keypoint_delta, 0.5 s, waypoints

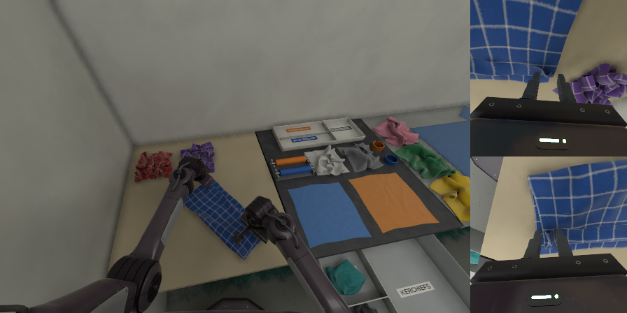R 79 736 261, 4 100 3, -72 0 70, 26. L -132 729 490, 9 94 33, -78 -14 61, 32. Base. Head 0 49. Camera 1565, 0 75 66, 100 0 0

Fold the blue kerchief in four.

R500511500 L501515501 B500500500
